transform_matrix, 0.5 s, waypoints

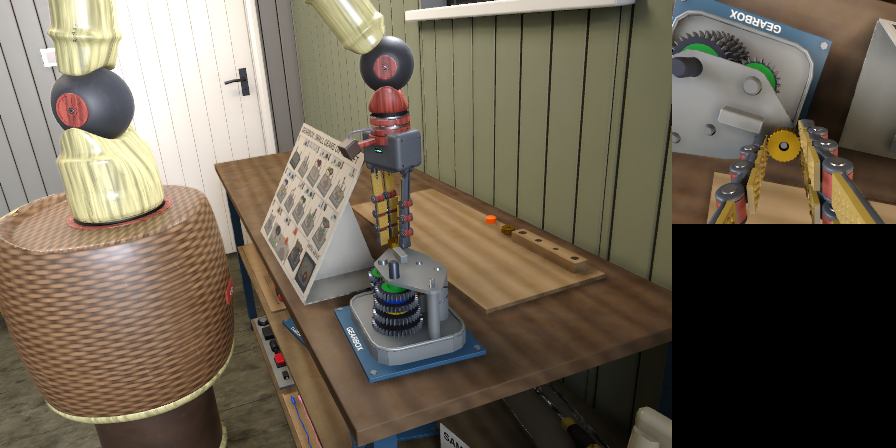R 522 -85 147, 0 0 -100, -54 84 1, 27. Base. Camera 428 -911 494, -1 93 -36, 99 -3 -10
matrix: -0.840 -0.542 -0.004 0.522 -0.542 0.840 0.004 -0.085 0.001 0.006 -1.000 0.147; gripper: 0.027
base: 0.000 0.000 0.000

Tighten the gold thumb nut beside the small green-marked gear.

matrix: 0.054 -0.999 -0.007 0.521 -0.999 -0.054 0.000 -0.085 -0.001 0.007 -1.000 0.147; gripper: 0.042
